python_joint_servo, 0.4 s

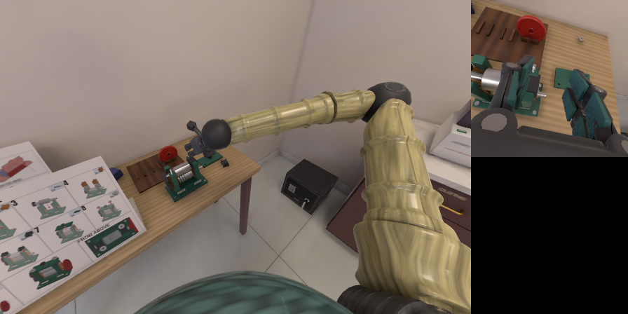R joints 109 40 79 132 54 66 80, 667 20 971, 69 32 -66, 42 -91 0, 54. Torso joints 502. Camera 132 -19 1360, 74 -17 -65, -23 -97 0
arm.servo_j([1.910, 0.699, 1.386, 2.301, 0.943, 1.147, 1.388])
arm.gripper.move(0.054)
torso.move(0.502)

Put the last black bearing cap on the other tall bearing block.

arm.servo_j([1.844, 0.827, 1.327, 2.305, 0.821, 1.145, 1.412])
torso.move(0.504)
